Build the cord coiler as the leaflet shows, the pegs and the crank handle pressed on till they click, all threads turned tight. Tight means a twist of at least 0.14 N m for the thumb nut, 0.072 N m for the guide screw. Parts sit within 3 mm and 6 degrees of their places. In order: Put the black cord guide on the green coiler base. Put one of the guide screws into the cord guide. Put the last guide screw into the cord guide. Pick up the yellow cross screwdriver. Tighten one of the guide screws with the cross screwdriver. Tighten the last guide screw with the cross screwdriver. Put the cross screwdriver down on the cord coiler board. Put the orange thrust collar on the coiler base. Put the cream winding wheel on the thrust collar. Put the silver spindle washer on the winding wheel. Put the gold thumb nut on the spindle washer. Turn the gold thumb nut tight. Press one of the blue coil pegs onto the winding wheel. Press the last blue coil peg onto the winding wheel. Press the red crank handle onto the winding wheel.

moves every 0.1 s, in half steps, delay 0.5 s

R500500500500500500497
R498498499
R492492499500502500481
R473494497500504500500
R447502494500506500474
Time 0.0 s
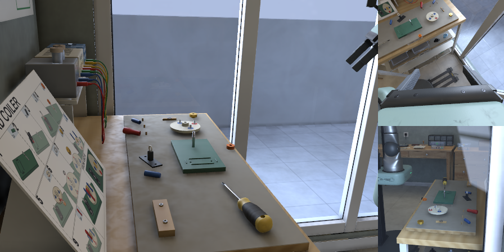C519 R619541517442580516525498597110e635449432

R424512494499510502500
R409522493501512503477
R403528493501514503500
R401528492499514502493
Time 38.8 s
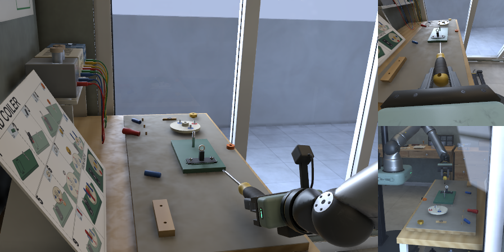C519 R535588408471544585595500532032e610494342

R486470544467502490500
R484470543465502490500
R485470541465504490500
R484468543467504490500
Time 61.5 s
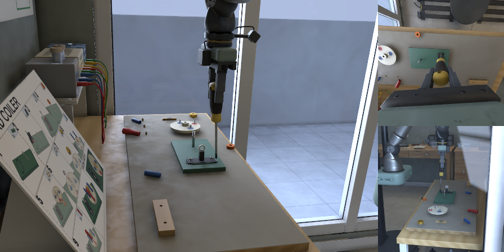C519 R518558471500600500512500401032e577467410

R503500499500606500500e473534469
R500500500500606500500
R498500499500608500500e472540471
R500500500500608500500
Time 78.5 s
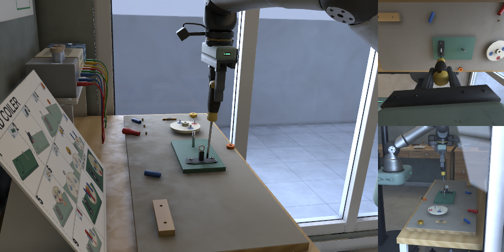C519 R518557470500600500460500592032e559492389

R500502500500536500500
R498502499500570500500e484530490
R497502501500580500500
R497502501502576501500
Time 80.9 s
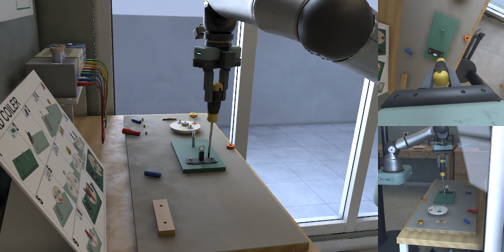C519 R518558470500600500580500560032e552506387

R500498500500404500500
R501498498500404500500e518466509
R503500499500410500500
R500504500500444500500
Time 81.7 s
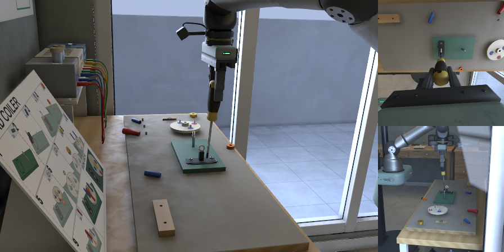C519 R518557470500600500457500590032e560491390

hold
R500502500500534500500
R498502499500570500500e483530488
R497502501502580501500
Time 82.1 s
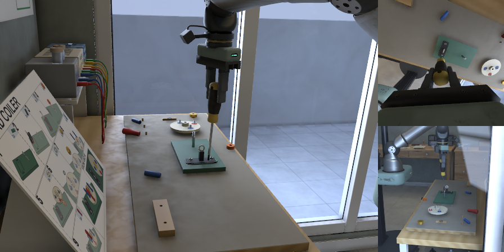C519 R518558470500600500443500582032e560490390

R498502499502576501500
R500502500500548500500
Re495512496
hold
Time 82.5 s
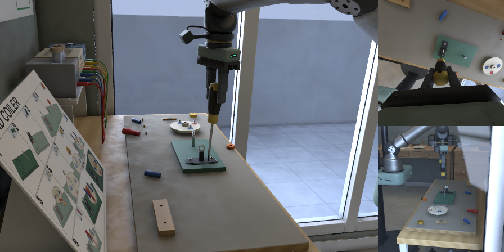C519 R518558470500600499458501591032e558493390

hold
R499502502502546501500
R499502502502592501500e484536492
R497502501500606500500
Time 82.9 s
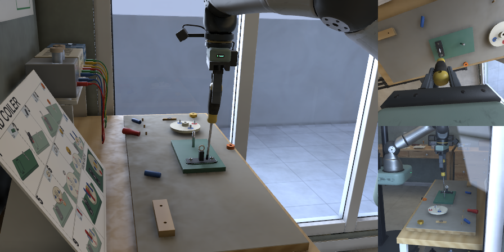C519 R518558470500600499501501600032e556497388

R499502502501600498500e482538496
R499502502501562498500
R499502502500522500500
hold
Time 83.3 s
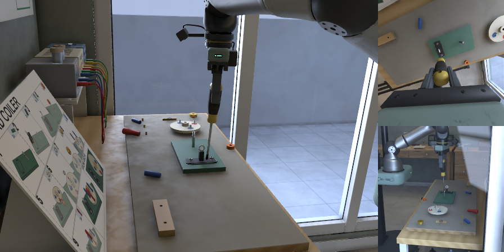C519 R518558470500600500526500597032e555501387

hold
R500502500503522499500
R500502500503540499500
R502502501500528500500
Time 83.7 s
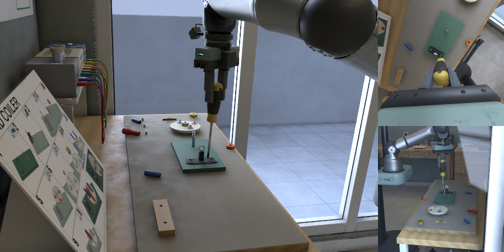C519 R518558470500600500575500566032e552506387

R501502503500510500500
hold
hold
R500496500501494498500
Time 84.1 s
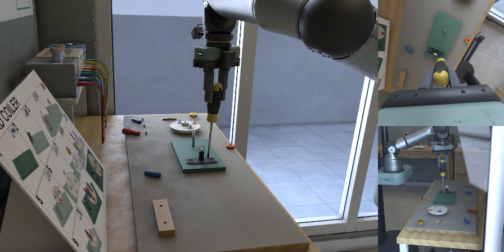C519 R518558470500600500583500556032e552507387

R500490500501482498500e500498500
R500492500500450500500e506486500
R501498498499418502500e513472500
R501498498500404500500
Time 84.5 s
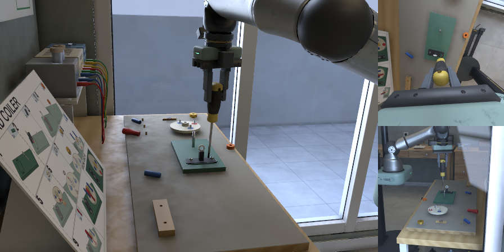C519 R518558470500600499587501549032e552507387

R502498501502402501500e518466504
R502500501500402500500
R501498498500404500500e518464509
R500498500500404500500
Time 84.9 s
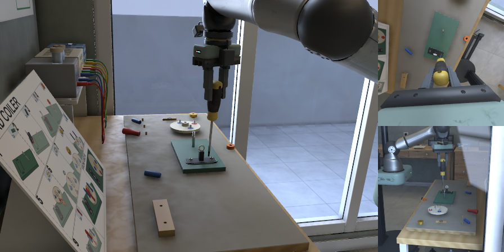C519 R518557470500600500570500571032e553504387

R503500499500410500500e518466509
R502502501500444500500
R500506500
R498508499500498500500
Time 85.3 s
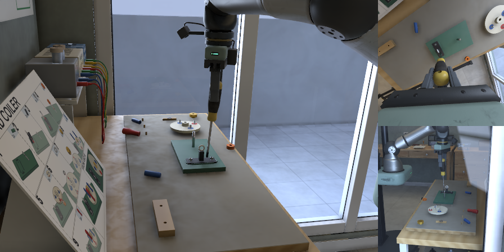C519 R518557470500600500502500600032e557496388

R500506500
hold
R500502500
hold
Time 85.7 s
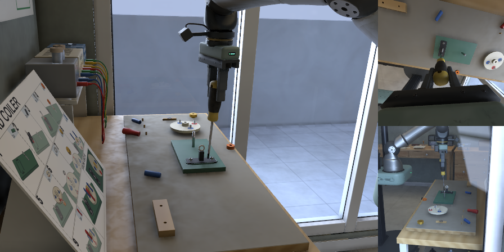C519 R518558470500600500451500587032e559491390

hold
R500502500500534500500
R500502500500570500500e484530490
R497502501500582500500
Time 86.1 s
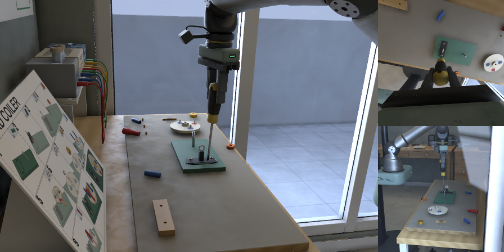C519 R518558470500600500451500587032e559491390

R498502499500576500500
R498502499500546500500
hold
R499502502
hold
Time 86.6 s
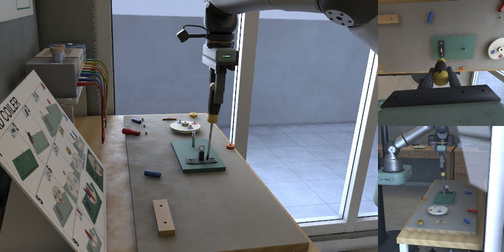C519 R518558470500600500491500600032e557496389

R499502502502508501500e496512494
R499502502502546501500e488526492
R498502499501586498500
R499502502501604498500
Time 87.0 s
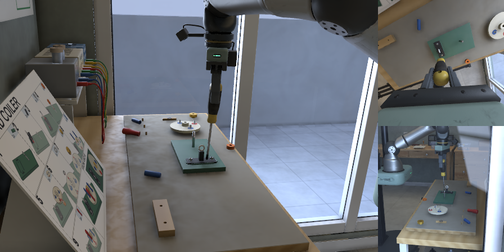C519 R518558470500600499511501599032e556498388

R499502502502600501500e483538494
R499502502502562501500
hold
hold
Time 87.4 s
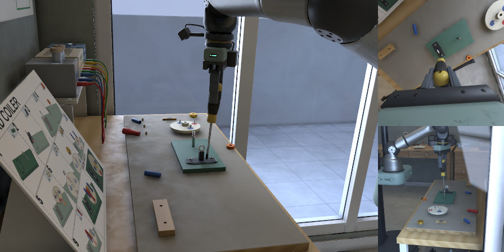C519 R518558470500600499545501589032e554502387

hold
R500496500500494500500
R500490500500482500500
R500492500500450500500
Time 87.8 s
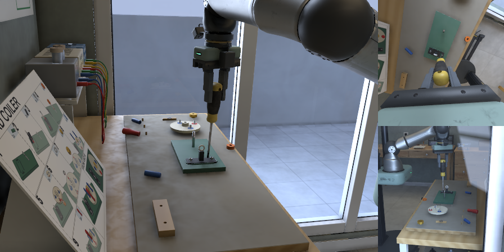C519 R518558470500600500581500559032e552507387

R501496498500418500500e512474502
R503498499500406500500
R501500498500404500500
R502498501500402500500e519466507
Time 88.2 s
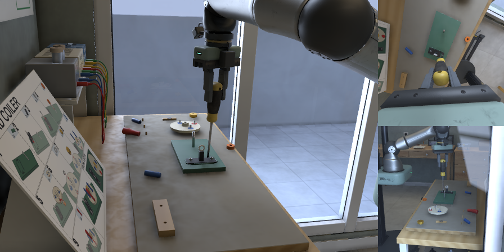C519 R518557470500600500577500564032e552505387

R502498501500402500500
R501500498500404500500
R502500501500410500500e518466509
R500502500500444500500
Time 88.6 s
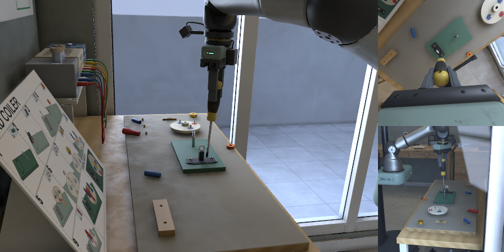C519 R518557470500600500519500598032e556498388

R500506500500482500500
R500506500
R500506500
R500504500500500500500
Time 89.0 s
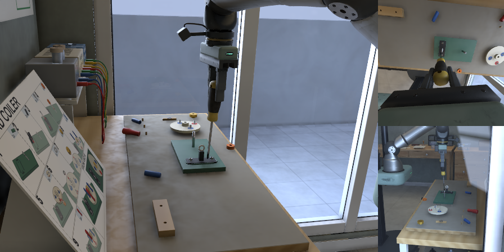C519 R518557470500600500448500586032e560491390

hold
hold
R500502500500534500500
R498502499500570500500e485530488
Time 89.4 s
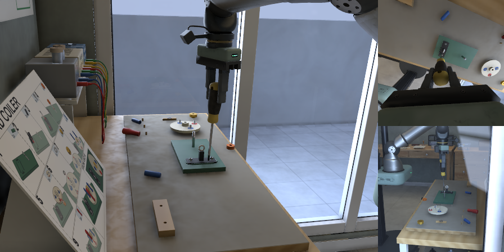C519 R518558470500600500441500581032e560490390

R498502499502582501500
R498502499502576501500
R499502502500546500500
R499502502500516500500
hold
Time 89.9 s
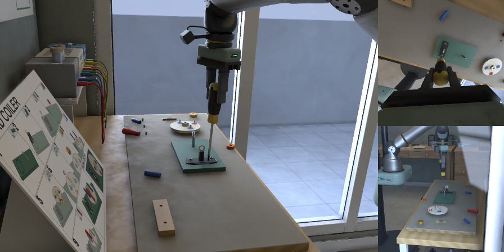C519 R518558470500600499457501590032e558493390

hold
R497502501502546501500e488526492
R497502501501592498500
R498502499501606498500e479542493
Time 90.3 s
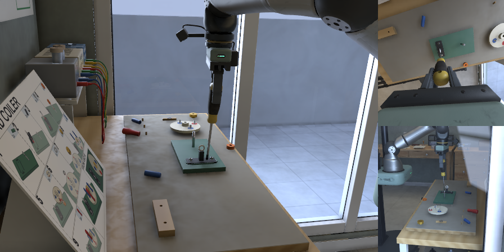C519 R518558470500600499500501600032e557496389

R499502502500600500500
R499502502500562500500
hold
hold
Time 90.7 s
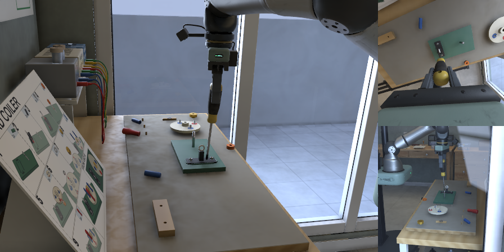C519 R518558470500600500525500597032e555501388

R500502500502500501500
hold
R500502500500502500500
R499502502500522500500e494514500
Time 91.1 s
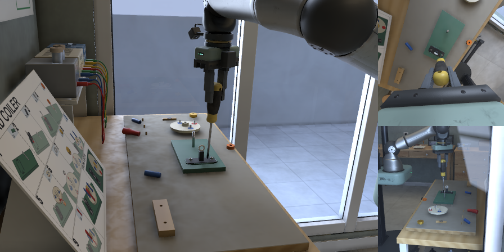C519 R518558470500600499574501567032e552505387

R499502502501544498500
R501502503501552498500e482548498
R501502503502536501500e477560498
R500502500500514500500
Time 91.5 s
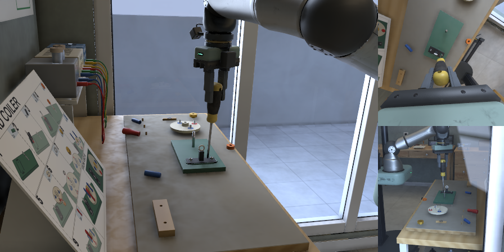C519 R518558470500600500575500566032e553505387

hold
hold
R500496500
R500490500e499502502
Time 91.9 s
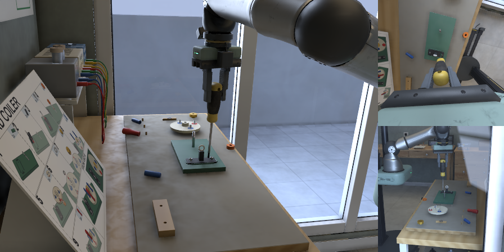C519 R518558470500600500592500540032e549514387

R504484501
R510482501
R512486502
R508492501500492500500
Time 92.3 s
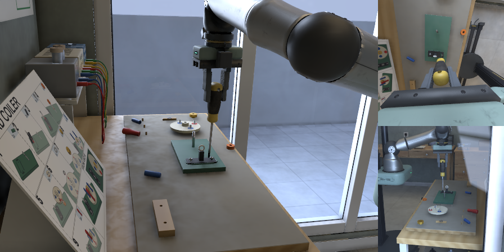C519 R518558470500600500593501537032e549514387

R504496501500454500500e505488498
R502498501500414500500
R500500500500396500500e513468498
R500500500502394501500
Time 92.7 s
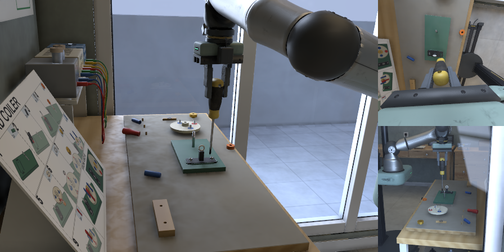C519 R519555471500600500593500537032e549513387

R500500500502394501500e517464500
R500498500500394500500
R500498500500394500500e517464506
R500498500500394500500
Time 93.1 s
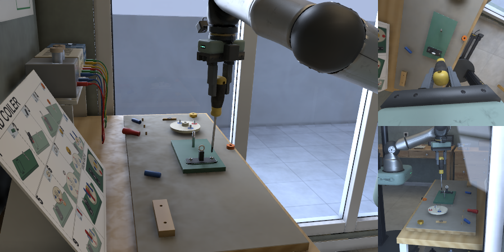C519 R520554471500600499567500574032e551508387

R500500500500394500500e519462507
R500500500500392500500
R500500500500394500500e521460512
R500498500500394500500
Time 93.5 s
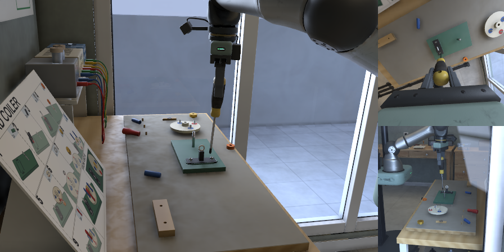C519 R520554471500600500490500600032e555500387

R500498500500394500500e524460515
R500498500500394500500
R500500500500394500500e526460522
R500500500500394500500
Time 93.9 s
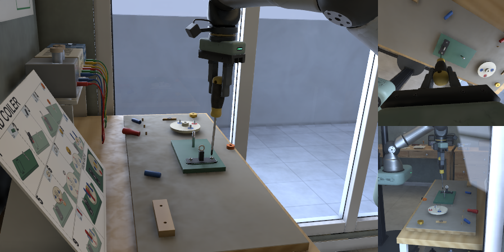C519 R520555471500600500420500560032e560491390

R500500500500394500500e527462525
R500498500500392500500
R500498500500394500500e528466529
R500498500500394500500
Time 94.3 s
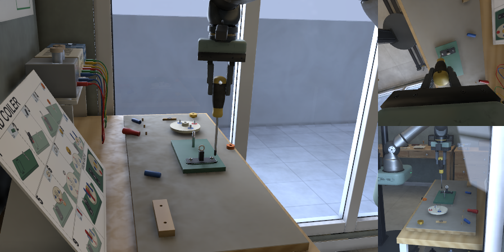C519 R520554471500600500402500482032e565482394

R500500500500394500500e527470531
R500498500500394500500
R500500500500394500500e525476530
R500498500500394500500
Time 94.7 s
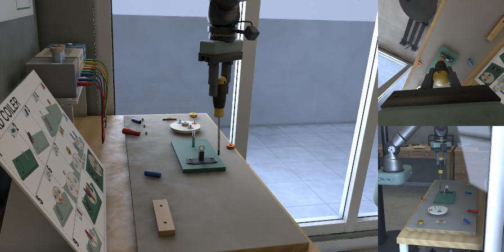C519 R520554471500600500447500415032e572473400

R500498500500394500500
R500500500500394500500e520482528
R501500498500394500500
R499500497500394500500
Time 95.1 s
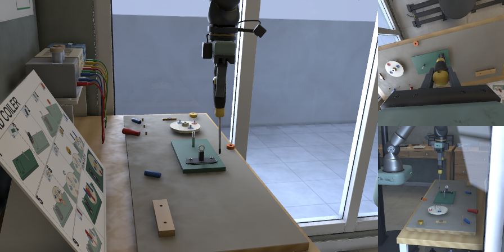C519 R520554471500600500526500404032e578467407

R499498502499394502500e517490525
R500500500499402502500
R499500497498440499500
R498500499496480499500
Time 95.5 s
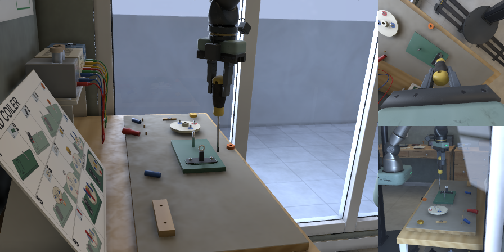C519 R520555471500600500589500454032e582463414

R494504498492496497500
R494504498491500497500
R494502500492500497500
R496500499494500498500
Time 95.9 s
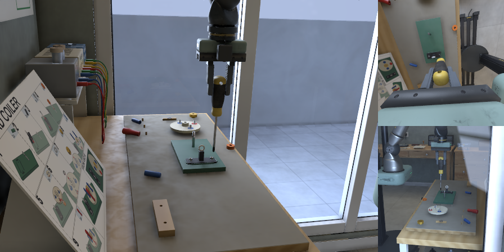C519 R520554471500600500596500527032e585461419

hold
hold
hold
hold
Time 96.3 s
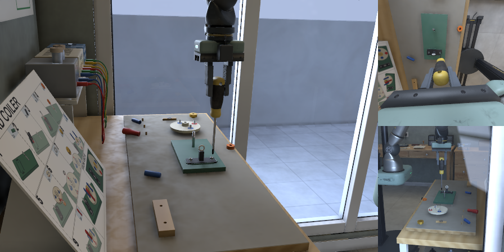C519 R518555470502600494595500531032e583463421

R500502500
R497504501
R497506501
R500508500
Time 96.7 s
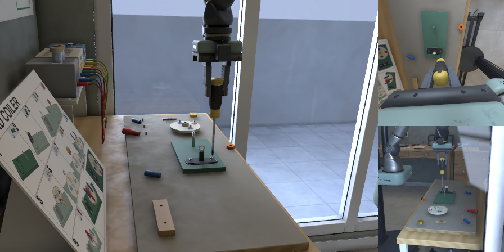C519 R518555470503600492595500531032e582463422

R500508500
R500506500
hold
hold
R500504500500500500507
